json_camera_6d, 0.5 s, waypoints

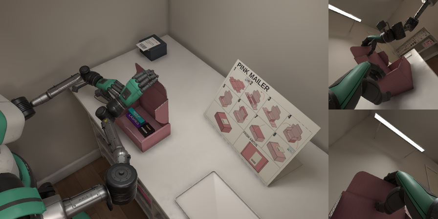R -60 -116 1146, 74 -33 59, 29 -63 -72, 55, tips 15 15 125, 21 87 126, 4 82 126, -12 92 121, -27 98 106. L -206 -33 1319, 62 76 21, -53 20 83, 46, tips 15 -17 125, 21 -77 125, 4 -78 126, -12 -78 122, -27 -80 109. Base. Camera 1820, -2 -66 -75
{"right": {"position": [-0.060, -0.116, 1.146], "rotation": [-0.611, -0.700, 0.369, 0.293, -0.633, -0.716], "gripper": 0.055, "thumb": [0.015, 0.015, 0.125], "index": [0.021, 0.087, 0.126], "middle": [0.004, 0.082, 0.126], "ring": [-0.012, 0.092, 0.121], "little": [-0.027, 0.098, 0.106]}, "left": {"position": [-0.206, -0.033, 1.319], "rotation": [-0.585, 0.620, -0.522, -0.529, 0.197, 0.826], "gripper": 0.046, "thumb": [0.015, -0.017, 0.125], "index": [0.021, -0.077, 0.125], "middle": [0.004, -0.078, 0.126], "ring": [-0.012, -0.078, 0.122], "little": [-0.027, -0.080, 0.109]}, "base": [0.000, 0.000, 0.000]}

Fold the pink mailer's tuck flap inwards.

{"right": {"position": [-0.065, -0.100, 1.162], "rotation": [-0.608, -0.705, 0.364, 0.211, -0.586, -0.782], "gripper": 0.032, "thumb": [0.016, 0.030, 0.123], "index": [0.021, 0.076, 0.125], "middle": [0.004, 0.076, 0.125], "ring": [-0.012, 0.093, 0.122], "little": [-0.028, 0.096, 0.106]}, "left": {"position": [-0.205, -0.025, 1.327], "rotation": [-0.589, 0.609, -0.530, -0.548, 0.181, 0.817], "gripper": 0.031, "thumb": [0.015, -0.017, 0.125], "index": [0.021, -0.073, 0.125], "middle": [0.005, -0.066, 0.123], "ring": [-0.012, -0.078, 0.122], "little": [-0.028, -0.079, 0.109]}, "base": [0.000, 0.000, 0.000]}
